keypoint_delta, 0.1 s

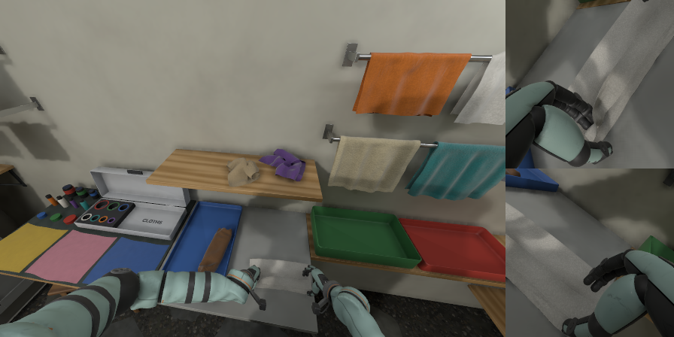R 200 737 292, -28 95 12, -1 -13 99, 46, tips 13 10 104, 18 68 105, 4 69 105. L 3 750 294, 1 100 -6, -35 -6 -94, 26, tips 13 -20 104, 18 -59 105, 4 -59 105. Base. Head 9 36. Camera 770, 0 59 81, 100 0 0

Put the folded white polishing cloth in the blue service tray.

R506498503493498493493498502t500500500i500501500m500500500 L509498493488498488492503496t500500500i500500500m500500500 B500500500 E500500
